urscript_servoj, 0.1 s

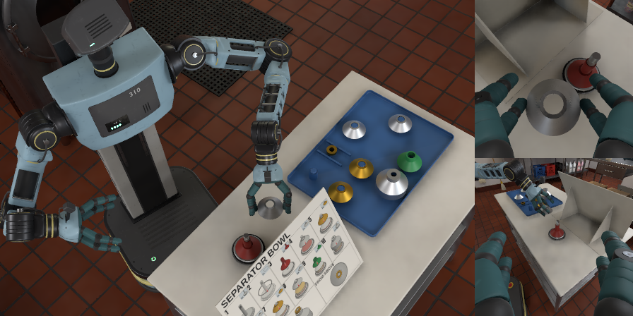R joints 10 37 22 127 -77 88 -123, 411 -196 303, 33 87 -37, 94 -34 3, 112, tips 19 -66 131, 19 66 131, -19 66 131, -19 -66 131. L joints 32 64 -39 121 59 -55 105, 524 202 125, 57 -36 -73, -53 -85 0, 86, tips 19 51 131, 19 -51 131, -19 -44 132, -19 43 132. Torso joints 634. Base. Camera 1246 -214 1627, -51 24 -83, 54 84 -9
servoj([0.1785, 0.6537, 0.3762, 2.2239, -1.3490, 1.5422, -2.1502]) # right
rq_move(0) # right
set_thumb([0.019, -0.066, 0.131]) # right
set_index([0.019, 0.066, 0.131]) # right
set_middle([-0.019, 0.066, 0.131]) # right
set_ring([-0.019, -0.066, 0.131]) # right
servoj([0.5592, 1.1210, -0.6849, 2.1047, 1.0298, -0.9659, 1.8334]) # left
rq_move(60) # left
set_thumb([0.019, 0.051, 0.131]) # left
set_index([0.019, -0.051, 0.131]) # left
set_middle([-0.019, -0.044, 0.132]) # left
set_ring([-0.019, 0.043, 0.132]) # left
set_torso([0.634])
set_base([0.000, 0.000, 0.0000])

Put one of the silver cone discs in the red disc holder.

servoj([0.1772, 0.6525, 0.3775, 2.2239, -1.3480, 1.5426, -2.1516]) # right
servoj([0.7029, 0.8905, -0.7623, 2.0275, 0.9690, -1.1004, 1.8033]) # left
set_middle([-0.019, -0.036, 0.132]) # left
set_ring([-0.019, 0.035, 0.132]) # left
set_base([0.000, 0.000, 0.0002])
